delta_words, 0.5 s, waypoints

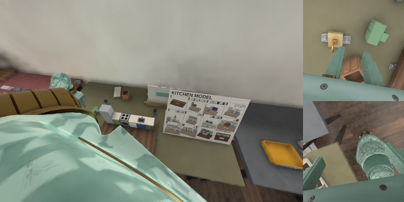R 507 364 -129, 0 100 0, -31 0 -95, 110. L -479 553 422, 1 100 -1, 96 -1 -29, 32. Base. Head 39 50. Camera 667, 0 77 64, 100 0 0

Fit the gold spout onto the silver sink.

R right 0 tipaway 0 L left 47 down 22 near 12 ccw 6 B500500500 E498499
